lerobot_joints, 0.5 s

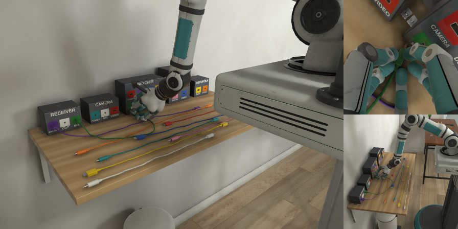R joints -1 56 111 -21 -37 114, 685 66 943, 72 22 -66, 9 -97 -23, 21, tips 0 -19 146, 18 -6 147, 11 15 147, -9 15 146, -16 -6 147. Torso joints 862. Base. Camera -161 588 1336, 71 -59 -38, -63 -77 1
{"j1.pos": -1.1, "j2.pos": 55.9, "j3.pos": 111.1, "j4.pos": -20.8, "j5.pos": -36.5, "j6.pos": 114.2, "grip.pos": 13, "thumb_x.pos": 0.0, "thumb_y.pos": -19.1, "thumb_z.pos": 146.4, "index_x.pos": 18.4, "index_y.pos": -5.8, "index_z.pos": 146.9, "middle_x.pos": 11.2, "middle_y.pos": 15.3, "middle_z.pos": 146.5, "ring_x.pos": -9.3, "ring_y.pos": 15.0, "ring_z.pos": 146.4, "little_x.pos": -16.4, "little_y.pos": -6.4, "little_z.pos": 146.6, "t1.pos": 862.1, "forward.pos": 0.0, "left.pos": 0.0, "turn_left.pos": 0.0}

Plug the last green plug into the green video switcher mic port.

{"j1.pos": -0.9, "j2.pos": 57.0, "j3.pos": 110.4, "j4.pos": -21.1, "j5.pos": -37.4, "j6.pos": 114.6, "grip.pos": 3, "thumb_x.pos": 0.0, "thumb_y.pos": -11.7, "thumb_z.pos": 146.4, "index_x.pos": 10.1, "index_y.pos": -3.1, "index_z.pos": 147.0, "middle_x.pos": 6.4, "middle_y.pos": 9.0, "middle_z.pos": 146.6, "ring_x.pos": -6.3, "ring_y.pos": 8.7, "ring_z.pos": 146.6, "little_x.pos": -9.0, "little_y.pos": -2.6, "little_z.pos": 145.6, "t1.pos": 861.8, "forward.pos": 0.1, "left.pos": 0.0, "turn_left.pos": 0.0}
